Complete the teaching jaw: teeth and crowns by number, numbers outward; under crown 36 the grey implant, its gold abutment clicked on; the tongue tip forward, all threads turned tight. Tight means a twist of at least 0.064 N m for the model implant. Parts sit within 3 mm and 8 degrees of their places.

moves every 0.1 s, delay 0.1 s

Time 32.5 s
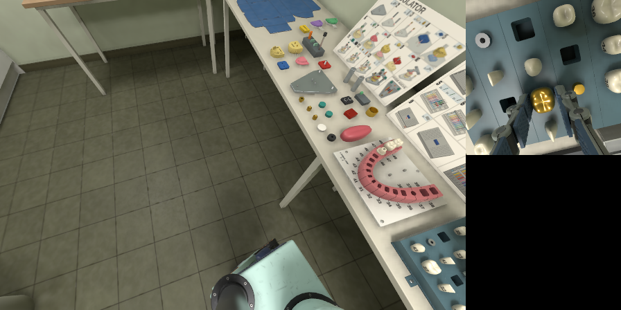C561 R659638241500600499596500528031e595511221

hold
hold
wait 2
R500495500
R500490500
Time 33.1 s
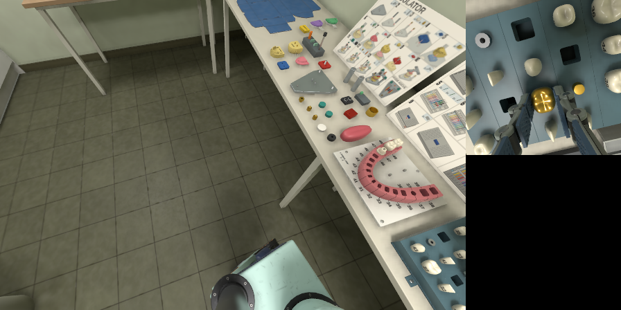C561 R659638241500600499596500528030e595511221

R500483500
R499479501
R498474508500503500500
R494472519500508500500
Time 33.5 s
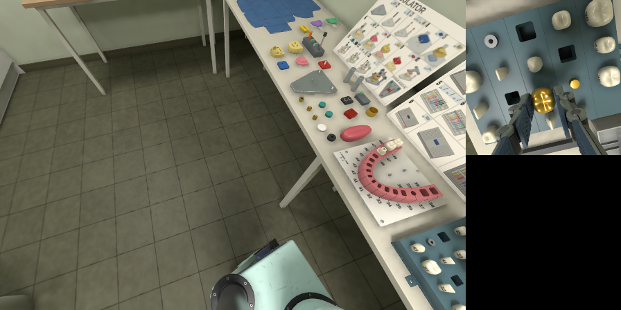C561 R658630241500600499596500528030e591508221

R489479537500515501500
R484489553500521501500
R482496561500525500500
R481499563500526500500
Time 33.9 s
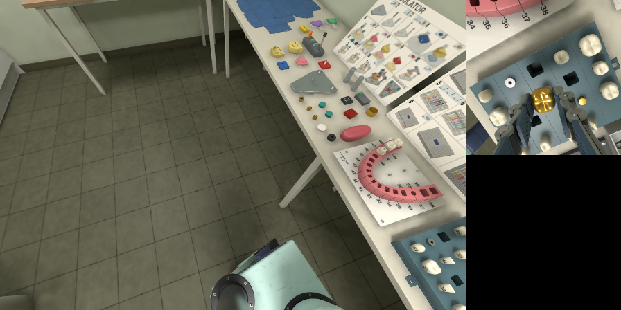C561 R653623259500600499600500503030e586506226

R481500564501527500500
R481501564501527500500
R480501564501527500500
R481500563501527500500
